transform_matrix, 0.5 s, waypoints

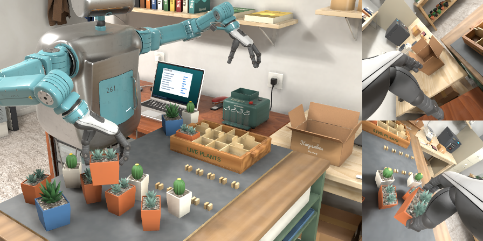R 480 -472 201, 0 -1 -100, 75 67 -1, 67, tips 16 5 125, 21 88 125, 4 88 125. L 468 400 264, 0 0 -100, -100 0 0, 96, tips 15 12 123, 21 -106 124, 4 -106 125. Base. Camera 1147 -1203 695, -48 79 -37, 85 52 1
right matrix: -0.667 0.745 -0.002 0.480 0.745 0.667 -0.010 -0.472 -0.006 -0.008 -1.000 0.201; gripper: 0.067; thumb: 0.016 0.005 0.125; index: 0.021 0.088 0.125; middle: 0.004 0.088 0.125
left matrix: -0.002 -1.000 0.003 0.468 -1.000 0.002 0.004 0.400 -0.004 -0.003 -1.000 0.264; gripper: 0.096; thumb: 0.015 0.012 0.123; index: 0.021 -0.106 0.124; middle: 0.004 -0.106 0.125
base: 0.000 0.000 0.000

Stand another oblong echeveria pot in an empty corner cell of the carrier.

right matrix: -0.474 0.881 -0.006 0.521 0.881 0.474 -0.008 -0.337 -0.004 -0.009 -1.000 0.239; gripper: 0.052; thumb: 0.016 0.019 0.125; index: 0.020 0.079 0.125; middle: 0.004 0.082 0.124
